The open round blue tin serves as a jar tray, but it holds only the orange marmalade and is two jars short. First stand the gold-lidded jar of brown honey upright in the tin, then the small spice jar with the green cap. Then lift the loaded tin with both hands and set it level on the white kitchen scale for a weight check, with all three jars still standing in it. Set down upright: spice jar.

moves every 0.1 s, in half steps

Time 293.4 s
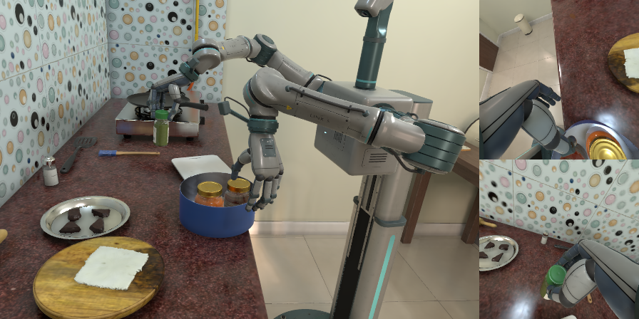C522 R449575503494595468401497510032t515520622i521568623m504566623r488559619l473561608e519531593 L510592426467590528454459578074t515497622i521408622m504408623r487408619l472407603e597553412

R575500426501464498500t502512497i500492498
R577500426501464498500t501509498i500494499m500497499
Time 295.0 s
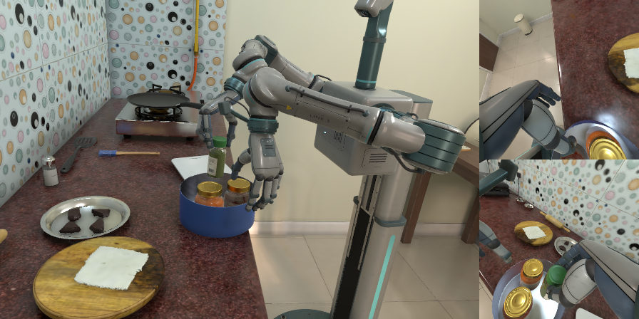C522 R491577462511595471409498459031t515520622i521568623m504566623r488559619l473561608e519531574 L510592426467590528454459578074t515497622i521408622m504408623r487408619l472407603e597553412

R500500500t502515497
R498508499t502517496i499490498
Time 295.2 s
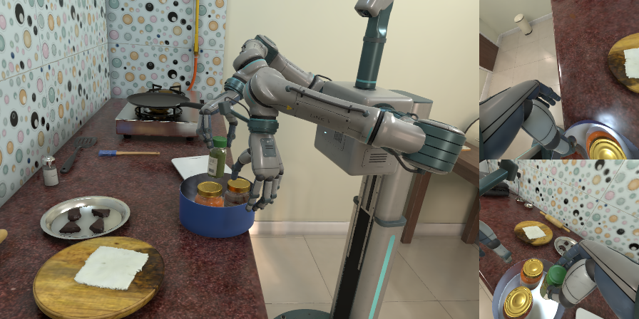C522 R492577462511595471409498459032t515520622i521568623m504566623r488559619l473561608e519531574 L510592426467590528454459578074t515497622i521408622m504408623r487408619l472407603e597553412

R497520497501500498500t502519495i499489498m501494498
R498538495501498496500
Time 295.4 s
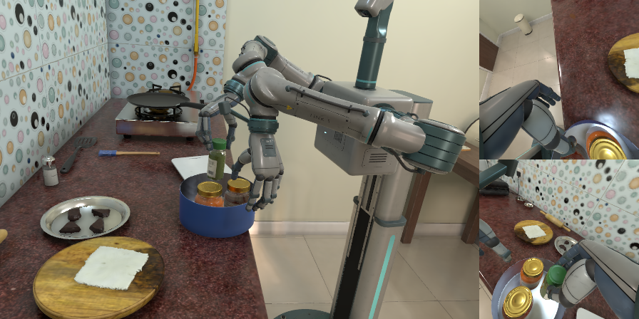C522 R491579462511595471409498459031t515520622i521568623m504566623r488559619l473561608e519532574 L510592426467590528454459578074t515497622i521408622m504408623r487408619l472407603e597553412

R498554495500498496500
R499566497499498497500t502518496
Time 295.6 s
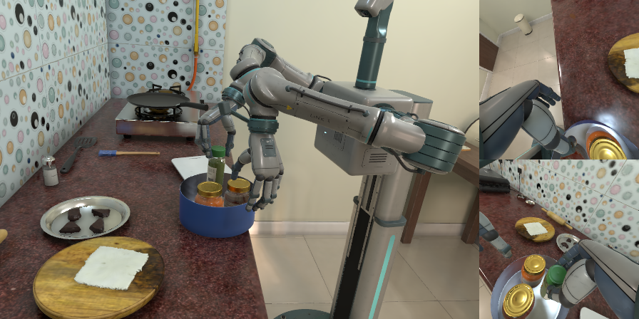C522 R491585461513595471409500458031t515520622i521568623m504566623r488559619l473561608e517534573 L510592426467590528454459578074t515497622i521408622m504408623r487408619l472407603e597553412

R500570500
R502562501t502517496m500495498
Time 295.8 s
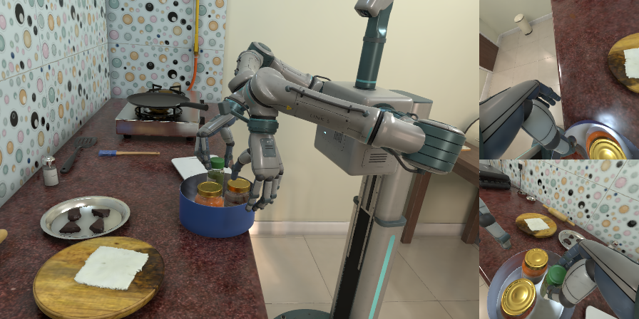C522 R491593461514595471410500457031t515520622i521568623m504566623r488559619l473561608e516537573 L510592426467590528454459578074t515497622i521408622m504408623r487408619l472407603e597553412

R502550501
R500536500t501515496i499490498
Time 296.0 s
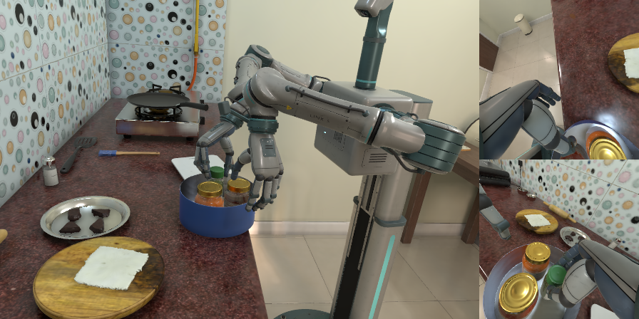C522 R491599461514595471410500457031t515520622i521568623m504566623r488559619l473561608e515539572 L510592426467590528454459578074t515497622i521408622m504408623r487408619l472407603e597553412

R499526502m501495499
R499512502
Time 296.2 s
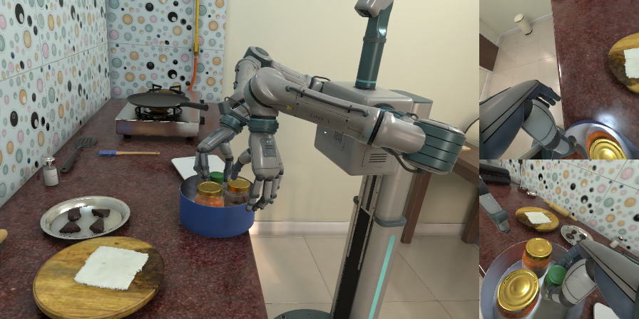C522 R491602461514595471410500457032t515520622i521567623m504566623r488559619l473561608e514541572 L510592426467590528454459578074t515497622i521408622m504408623r487408619l472407603e597553412

R500502500t502516496
hold
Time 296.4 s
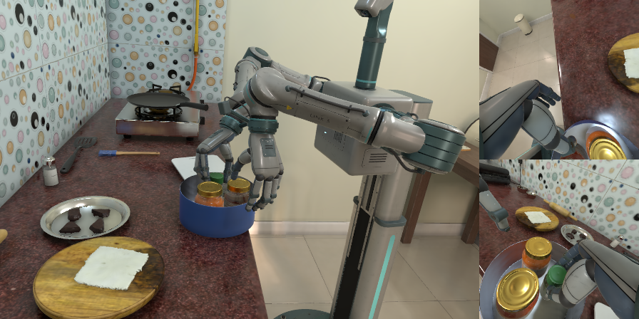C522 R491602461514595471410500457032t515520622i521567623m504566623r488559619l473561608e514541572 L510592426467590528454459578074t515497622i521408622m504408623r487408619l472407603e597553412

hold
R500502500t502514497i500491498
Rt501506499i500496499m500498499
Rt500499500i500501500m500501500
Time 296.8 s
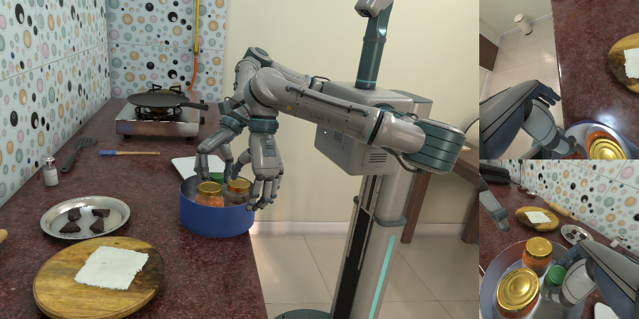C522 R491602461514595471410500457032t515520622i521568623m504566623r488559619l473561608e514541572 L510592426467590528454459578074t515497622i521408622m504408623r487408619l472407603e597553412

Rt500497500i499503500m500503500r500503500l500503500
Rt500496500i499504500m500505500r500505500l501505500
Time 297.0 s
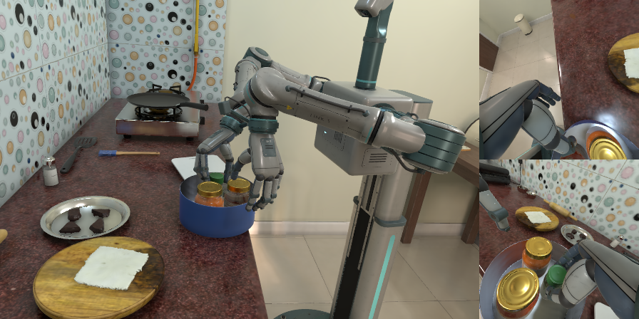C522 R491602461514595471410500457035t515518622i521569623m504568623r488560619l473562608e514541572 L510592426467590528454459578074t515497622i521408622m504408623r487408619l472407603e597553412

Rt500489499i500515499m500514499r500517500l501518499
Rt500493500i500513500m500515500r500521500l500517499
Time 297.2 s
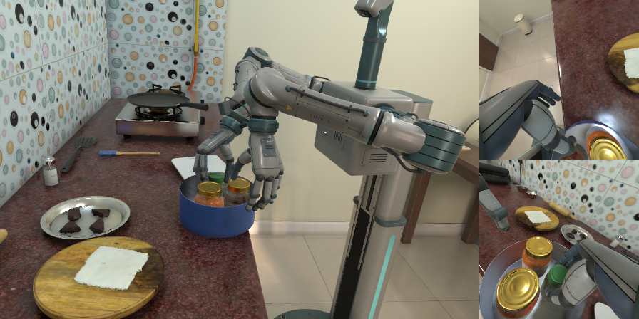C522 R491602461514595471410500457044t515515622i521574623m504573623r488566620l473568608e514541572 L510592426467590528454459578074t515497622i521408622m504408623r487408619l472407603e597553412

Rt500497500m500510500l500513498
Rt500502500i500502500l499508498
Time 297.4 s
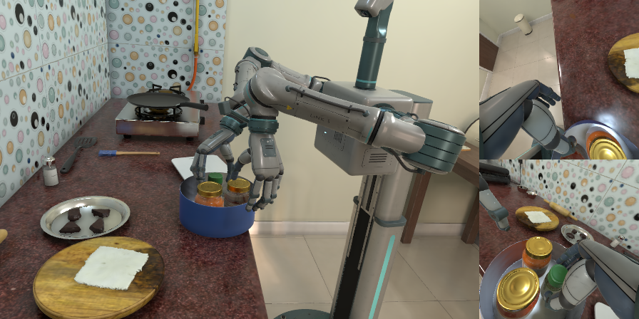C522 R491602461514595471410500457057t515510622i521583623m504582623r488580620l473580607e514541572 L510592426467590528454459578074t515497622i521408622m504408623r487408619l472407603e597553412

hold
hold
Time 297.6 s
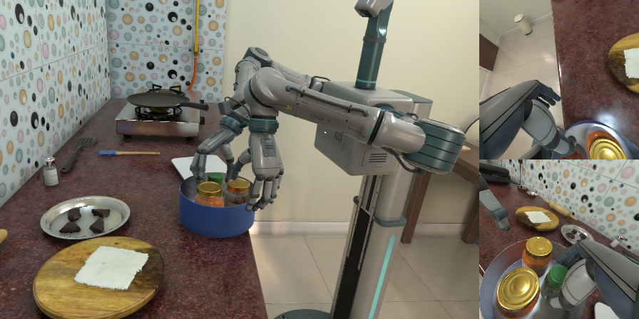C522 R491602461514595471410500457055t515512622i521583623m504583623r488583619l472583606e514541572 L510592426467590528454459578074t515497622i521408622m504408623r487408619l472407603e597553412

hold
R500484500 L499502502t500498500i500505501m500502500r500503500l500502501
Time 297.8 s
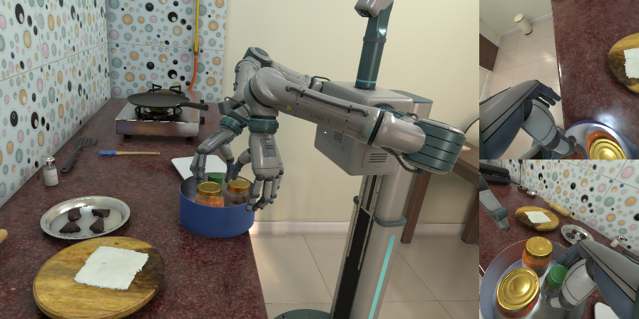C522 R491602461514595471410500457055t515513622i521583623m504583623r488583619l472584606e514541572 L510592426467590528454459578074t515497622i521408622m504408623r487408619l472407603e597553412

R500468500501502498500 L498506506t500488500i500518501m500511500r500512500l500510503
R500462500501510496500 L497508507m500511500r500512500l500510503
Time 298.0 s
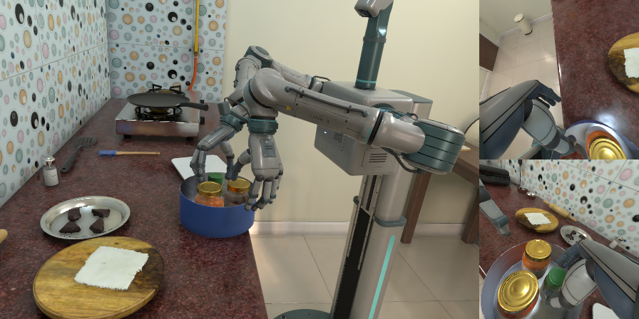C522 R491599461514595471409501458055t515513622i521583623m504583623r488583619l472584606e515539572 L510592427467590528454459578066t515494622i521415623m504411623r487412619l472411604e596553412

R499466502501520492500 L496508509502500501500t500490500i500511500m500512500r500512500l500509503
R498468506502528490500 L494512511t500495500i500508500m500513500r500512500l500507502
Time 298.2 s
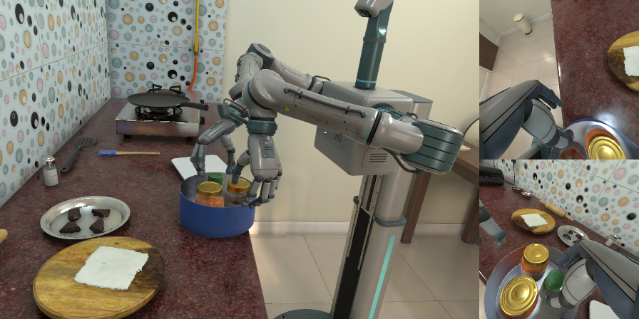C522 R491595462515594470407503465055t515513622i521583623m504583623r488583619l472584606e516537571 L509593428467590529454458578049t515486622i521425623m504419623r487420619l472418606e596554412

R495472509502532488500 L493514512t500496500i500507500m500513500r500511500l500508502
R491478512502534488500 L492514514t500495500m500506500r500505500l500510501
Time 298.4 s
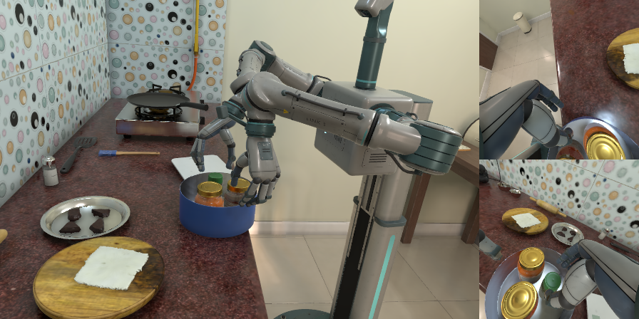C522 R491592462515594469403508476055t515513622i521583623m504583623r488583619l472584606e518535570 L509595429467590529454458578040t515483622i521430623m504428623r487428620l472422607e595554412

R487482517502534488500 L492514514t500492500m500504500r500503500l500505501
R489488519502534488500 L495514513t500491500r500502500l500504500
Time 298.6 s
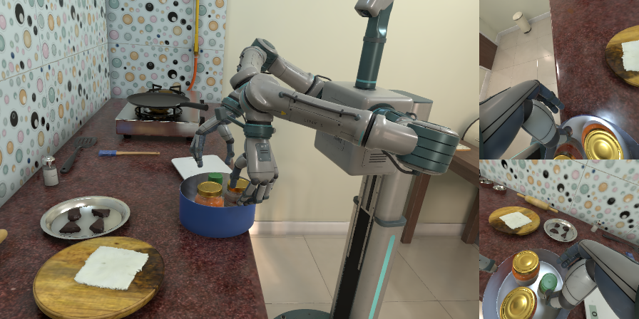C522 R489590464515593468401513489055t515513622i521583623m504583623r488583619l472584606e519533569 L508596431467590529454458578034t515480622i521432623m504430623r487430619l472428608e594554413

R489492519500534487500 L496510511502498501500t500497499i499503499m500503499
R487494518502534490500 L497506507t501490497i499507499m500504499
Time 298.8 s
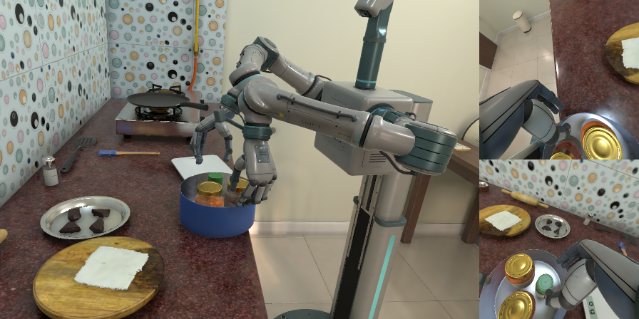C522 R488589466516593466402517502055t515513622i521583623m504583623r488583619l472584606e519532568 L507597432466590529453457578028t515475622i521433623m504432623r487431619l472429608e593555413

R487496518502534488500 L497506503500500500500t500498500i500499500m500500499
R489498519502534488500 L499504502m500499500
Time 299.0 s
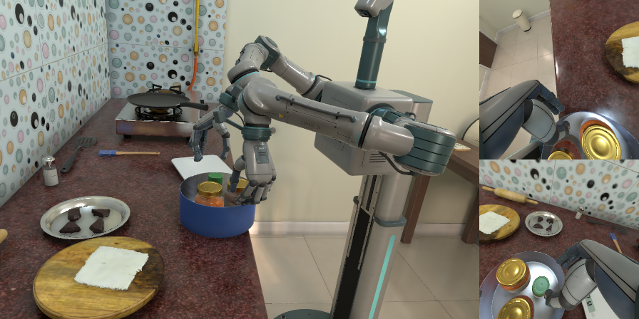C522 R486588468515592464404522515055t515513622i521583623m504583623r488583619l472584606e520531567 L507598433466590529453457577021t516471621i521436623m504434622r487432619l472429608e593555413

R487500518502534488500
R487500518502532488500
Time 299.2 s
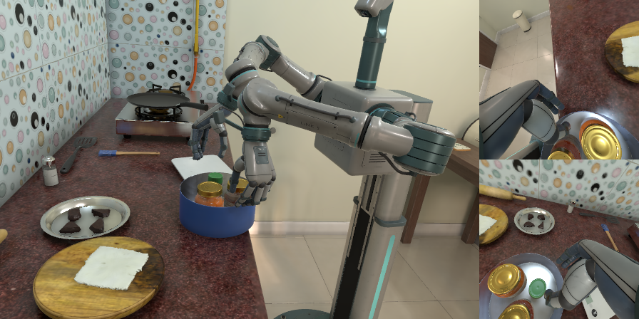C522 R485588470515592463408526528055t515513622i521583623m504583623r488583619l472584606e521531566 L507598433466590529453457578025t515473622i521432623m504433623r487432619l472429608e593555413

R487500518502532488500
R489500519502534488500
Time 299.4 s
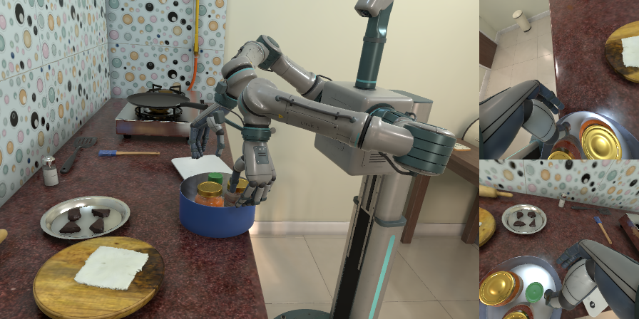C522 R483588472514591462413530539055t515513622i521583623m504583623r488583619l472584606e521531565 L507598433466590529453457578026t515473622i521432623m504432623r487432619l472429608e593555413

R489502519502534488500
R487506518500534489500
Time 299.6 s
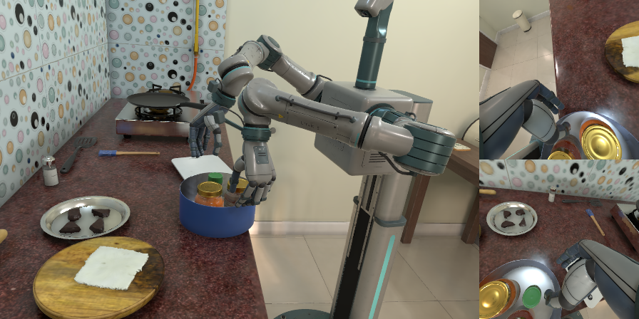C522 R482589475514591461420534550055t515513622i521583623m504583623r488583619l472584606e521531564 L507598433466590529453457578026t515473622i521432623m504432623r487432619l472429608e593555413

R487512517500534489500
R490518515502532488500
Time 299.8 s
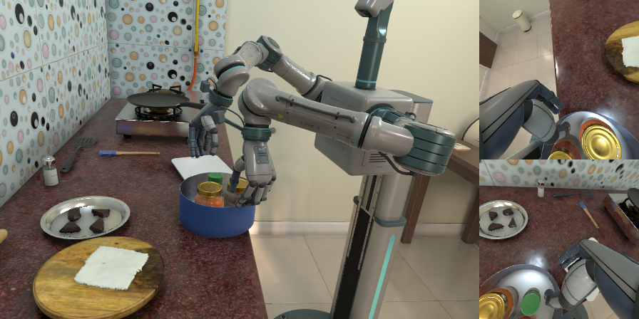C522 R481590476512590458429537560055t515513622i521583623m504583623r488583619l472584606e521531563 L507598433466590529453457578026t515473622i521432623m504432623r487432619l472429608e593555413

R493522512502532488500
R497526507502530488500
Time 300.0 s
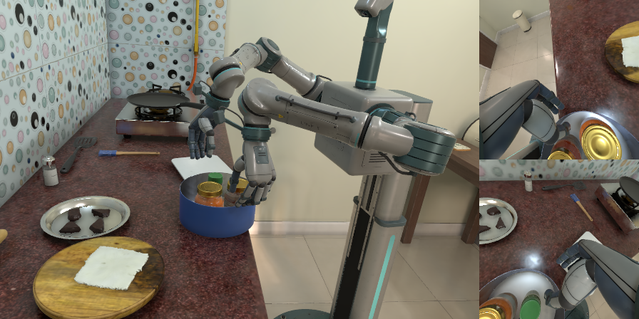C522 R480591478511590458437539567055t515513622i521583623m504583623r488583619l472584606e521533562 L507598433466590529453457578026t515473622i521432623m504432623r487432619l472429608e593555413

R499526504502528490500
R499522502500520494500
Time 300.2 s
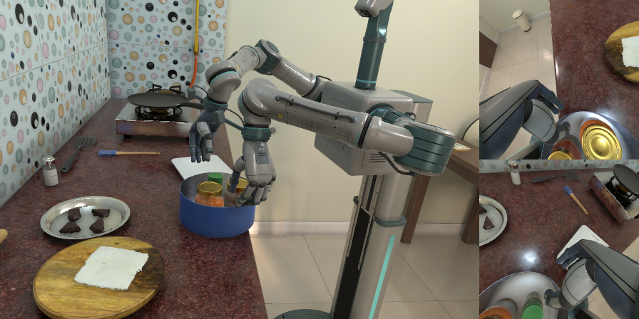C522 R480595478510590457449542575055t515513622i521583623m504583623r488583619l472584606e521534560 L507598433466590529453457578026t515473622i521432623m504432623r487432619l472429608e593555413

R499516502501514496500
hold
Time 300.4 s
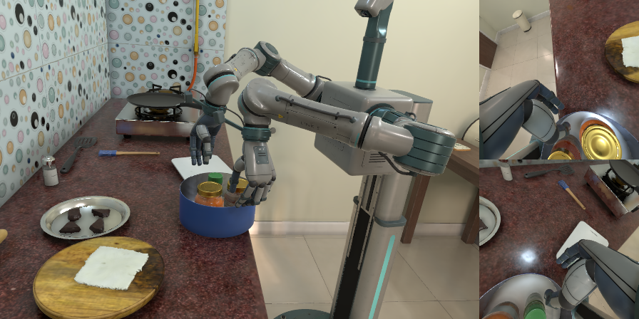C522 R479597479509590457453542578055t515513622i521583623m504583623r488583619l472584606e520535559 L507598433466590529453457578026t515473622i521432623m504432623r487432619l472429608e593555413

hold
hold
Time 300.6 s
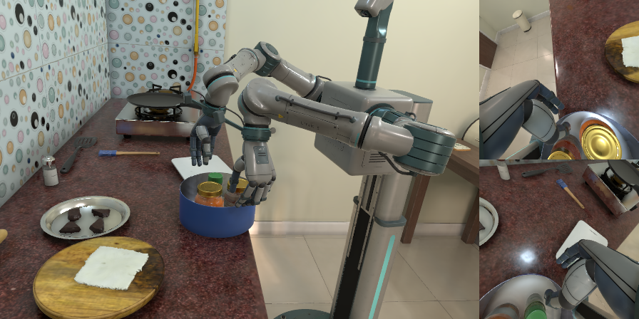C522 R479597479509590457454542578055t515513622i521583623m504583623r488583619l472584606e520536559 L507598433466590529453457578026t515473622i521432623m504432623r487432619l472429608e593555413

R501514496t500512500i500488500m500487500r500488500l500489502 L497512501
R503530493 L497528503
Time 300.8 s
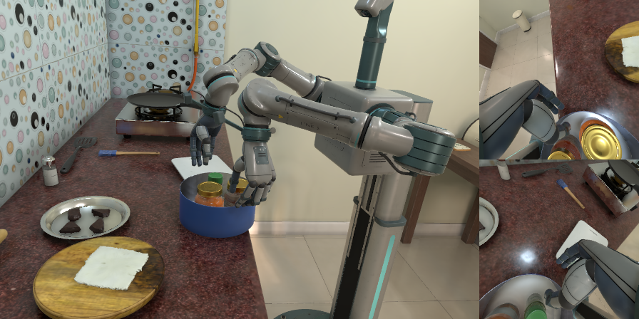C522 R479597478509590457454542578055t515513622i521582623m504582623r488582619l472584606e520536559 L507598433466590529453457578026t515473622i521432623m504432623r487432619l472429608e593555413

R504544489i500489500m500488499r500488500l500489501 L497542503
R505550487i500494500 L497550503
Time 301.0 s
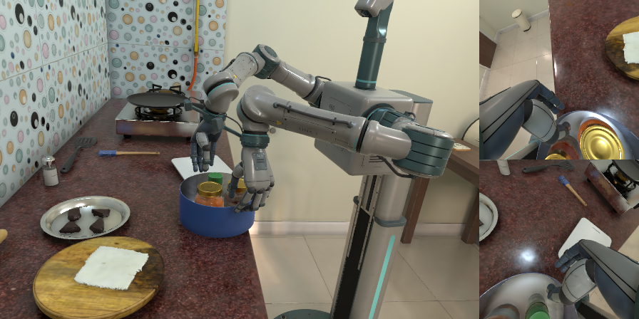C522 R480603477509590457454542578033t515523622i521571623m504570623r488571620l472573608e519538558 L507604433466590529453458578026t515473622i521432623m504432623r487432619l472429608e593557412

R504548489t500502500l500497500 L499546504
R503534493 L499534502
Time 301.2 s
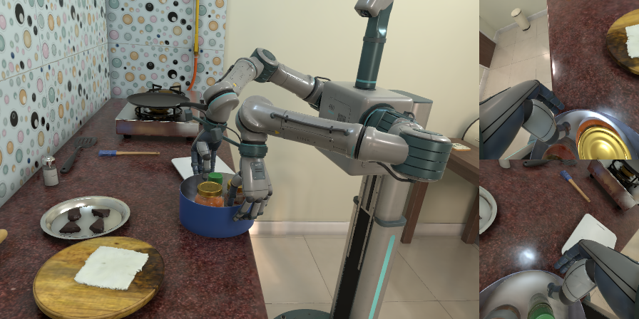C522 R481608476509590457454542578029t515525622i521569623m504568623r488569620l472571607e519541556 L506609434466590529453458578026t515473622i521432623m504432623r487432619l472429608e592558412

R503518497i500498500 L500518500
Rt500507498i500496499m500498500
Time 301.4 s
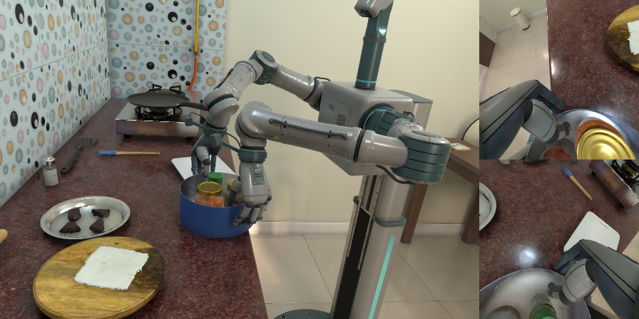C522 R481610475509590457454542578028t515525622i521568623m504568623r488568620l472570608e518542556 L506611434466590529453458578026t515473622i521432623m504432623r487432619l472429608e592559412

Rt500503499i500499499m500499500
Rt500501500i500502500m500500501
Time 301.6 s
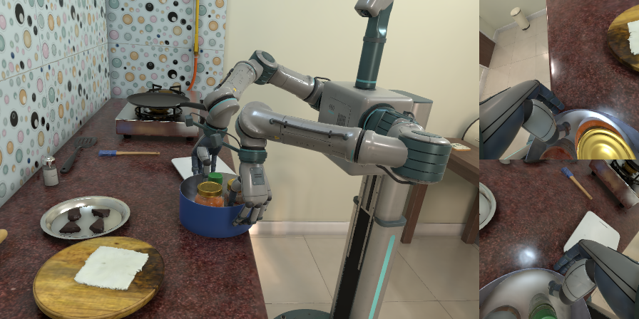C522 R481610475509590457454542578022t515529621i521565622m504567623r488568620l472570608e518542556 L506611434466590529453457578026t515473622i521432623m504432623r487432619l472429608e592559412

Rt500502501i500499500m500496500r500495500l500494500 Lt500494500i500505500m500504500r500505500l500506500
Ri500499501
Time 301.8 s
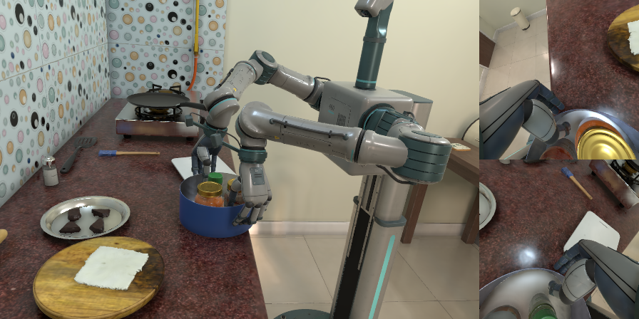C522 R481610475509590457454542578024t515528621i521567623m504567623r488568620l472570608e518542556 L506611434466590529453457578026t515473622i521432623m504432623r487432619l472429608e592559412

Rt500504500i500497500m500494500r500494500l500494500 Lt500494499i500506499m500505500r500505500l500506500
Rt500504500i500496500m500495500r500494500l500495500 Lt500495500i500506499m500505500r500505500l500505500
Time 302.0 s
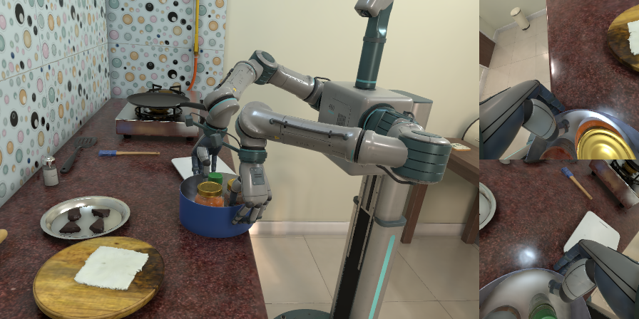C522 R481610475509590457454542578019t515530622i521566623m504564623r488564620l472565608e518542556 L506611434466590529453457578017t515468622i521436623m504436623r487436619l472434608e592559412

Rt500504500i500494499m500495500r500495500l500495500 Lt500496500m500505500r500505500l500504500
Rt500504500m500495500r500494500l500495500 Lt500497500i500502500m500505500r500505500l500504500
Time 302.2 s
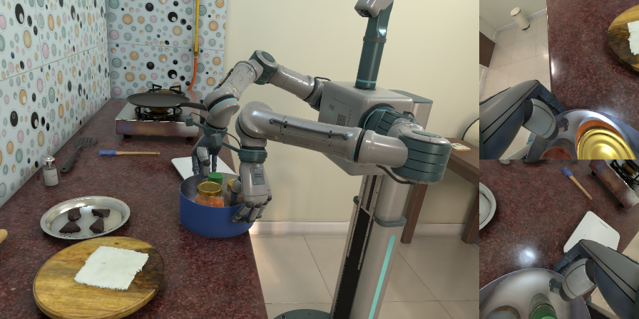C522 R481610475509590457454542578013t515533622i521562623m504560623r488560620l472561608e518542556 L506611434466590529453457578010t515465622i521440622m504440623r487440620l472438608e592559412

Rt500504500m500497500r500494500l501495500 Lt500496500i500503499m500505500r500505500l500504500
Rt500504500m500500499r500494500l501495499 Lt500496500i500504499m500503500r500505500l500504500
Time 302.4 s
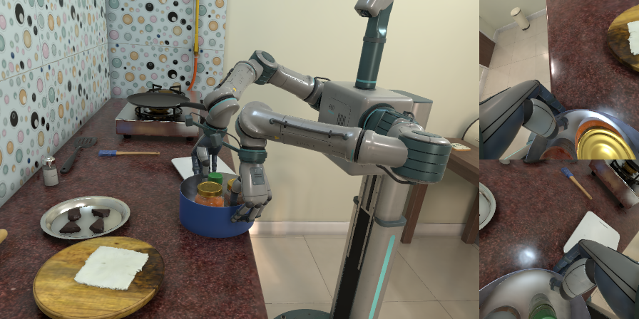C522 R481610475509590457454542578010t515535622i521560622m504559623r488557620l472559608e518542556 L506611434466590529453458578008t515464622i521441622m504441623r487442620l472440608e592559412

Rt500504500m500501499l500495499 Lt500496500m500499500r500505500l500505499
Rt499504500 Lt499495500i500498501r500504500l500505499
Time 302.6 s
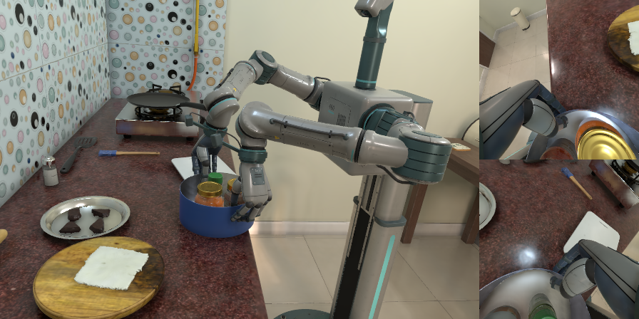C522 R481610475509590457454542578007t516538622i521560622m504560623r487553620l473555607e518542556 L506611433466590529453458578003t516461622i521444621m504442623r487446620l472443607e592559412

Rt499504500l500499500 Lt499495500i500501500r500501500
Rt500499500i500502500 Lt500500499i500503500l500501500
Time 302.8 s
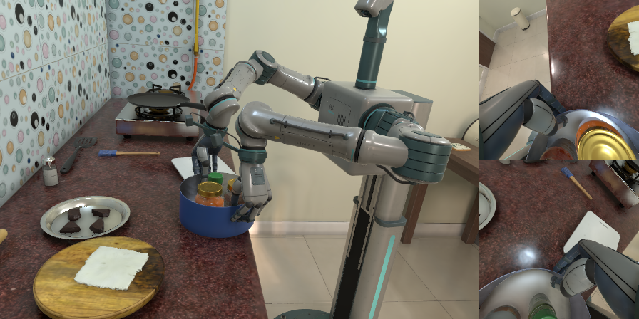C522 R481610475509590457454542578006t515539622i521560622m504560623r487554620l472554607e518542556 L506611434466590529454458578002t515459623i521443622m504441623r487446620l472446607e592559412

Rt502513495i500497500m500497499r500503499l500505501 Lt500501499i500504499
Rt504526487i500490497m500493497 Lt501492497m500503499r501503499
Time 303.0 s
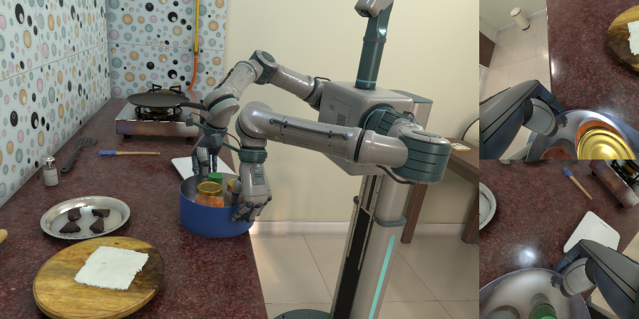C522 R481610475509590457454542578003t515541622i521559622m504560623r487555620l472556607e518542556 L506611433466590529453458578003t515460622i521445621m504441623r487446620l472446607e592559412

Rt505534479i499483494m501490495 Lt503478490i499508497m501507497r501504498
Rt505530481m501489495r501496498 Lt505466481i499515494m501510495r501505498
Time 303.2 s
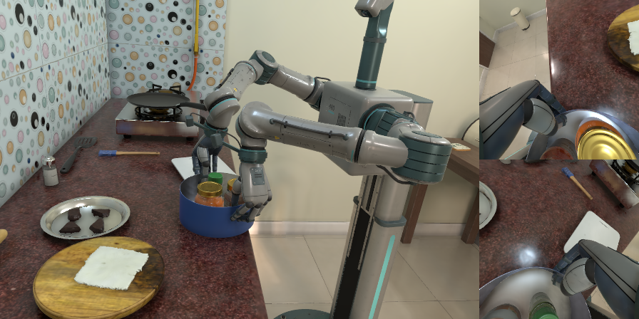C522 R481610475509590457454542578000t515543621i520555621m504560622r487556619l472558608e518542556 L506611434466590529454458578000t515458622i521445621m504443622r488446620l472446607e592559412

Rt505530481m501487494l500499500 Lt506465479i499517493m501510496r501506498
R497500503 Lm500509496
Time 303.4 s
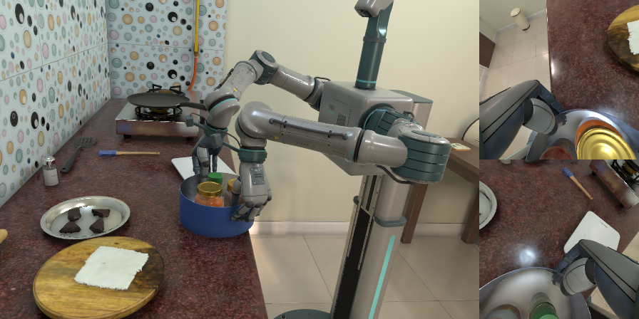C522 R481611475509590457454542578000t515543621i520555621m505559622r488555619l472558608e519542556 L506611434467590529454458578000t514457621i519445621m505443622r488446620l472446607e592559412

Rm500488495r500498499 Lr501506497
L502500501i502518493r501507497
Lr501506497
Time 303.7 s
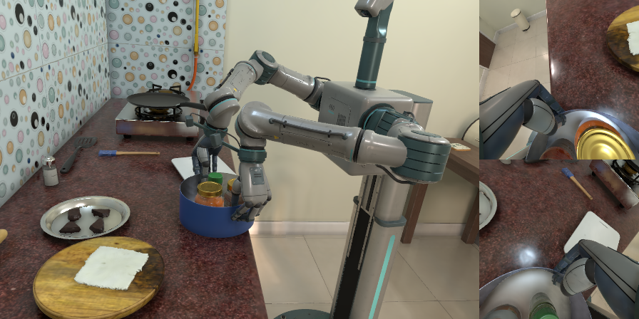C522 R481611475509590457453542578000t514543621i520555621m504559622r488555618l472557608e519542556 L506611433467590528454458578000t514457622i519446621m504443622r488447619l472446607e592559412

R499498504 L502498501
R499488504 L502488501
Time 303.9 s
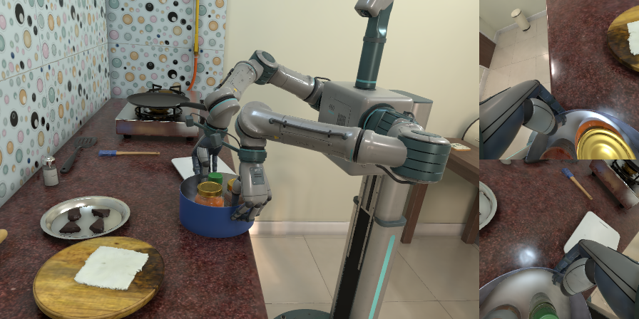C522 R481610475509590457453542578000t515543621i520555621m504559622r488555618l472557608e519542556 L506611433467590528453458578000t514457622i520446621m504444622r488447619l472446607e592559412

R497474503 L502474501
R497456503 L500454500
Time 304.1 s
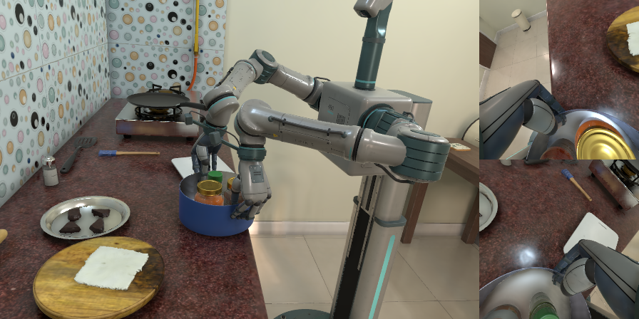C522 R481608475510590458454542578000t514543621i520555621m504560623r488555618l472557608e519541556 L506609434467590528453458578000t514457622i520446621m504444622r488447619l472446607e592558412

R500442504 L502440501i500516493r500504498
R502446505 L504438500
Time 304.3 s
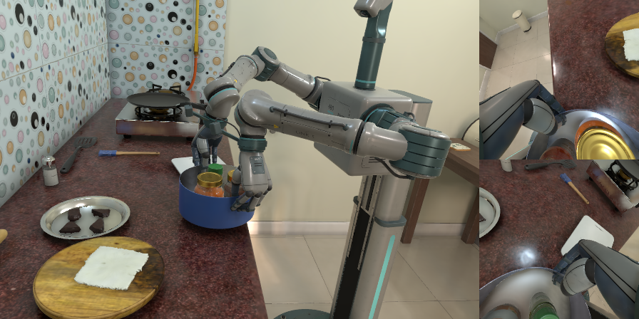C522 R481603475509590458454542578000t514543621i520555621m504560623r488555618l472557608e520539556 L506603434467590528453458578000t514457622i521446621m504443622r488446619l472446607e592556413

R501458503 L504452500
R499476502 L503472499
